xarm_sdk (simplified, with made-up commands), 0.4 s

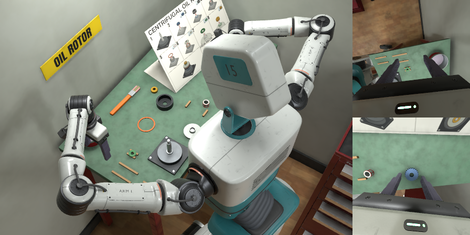R 386 -362 899, 0 0 -100, -6 -100 0, 68. L 441 291 1006, -1 0 -100, 99 15 -1, 86. Base. Camera -324 577 2276, 43 -37 -82, -69 -72 -4
right.set_servo_cartesian([386.3, -362.0, 898.7, 179.9, 0.1, -3.2])
right.set_gripper_position(451)
left.set_servo_cartesian([440.6, 291.2, 1005.8, -179.7, 0.0, 98.7])
left.set_gripper_position(569)
base.move(0.0, 0.0, 0.0)

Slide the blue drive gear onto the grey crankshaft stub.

right.set_servo_cartesian([387.2, -363.1, 885.5, 179.9, 0.1, -3.2])
left.set_servo_cartesian([440.7, 290.8, 1005.7, -179.6, 0.0, 98.7])
